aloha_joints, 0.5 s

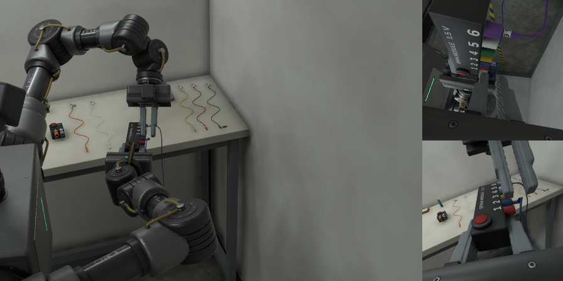R joints 98 -17 -103 102 1 -37 -76, 345 361 179, 17 97 -17, 99 -17 -2, 36. L joints -30 109 49 108 -70 63 42, 386 365 222, -13 -73 -67, 99 -17 -1, 13. Torso joints 595. Camera 300 -1111 1175, 14 82 -55, 99 -17 -1
[-0.532, 1.894, 0.848, 1.891, -1.216, 1.107, 0.725, 0.12, 1.709, -0.299, -1.803, 1.778, 0.019, -0.641, -1.329, 0.32, 0.595]

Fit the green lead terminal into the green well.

[-0.306, 2.105, 0.508, 1.627, -1.209, 1.107, 0.187, 0.12, 1.707, -0.300, -1.805, 1.775, 0.022, -0.638, -1.331, 0.00, 0.595]
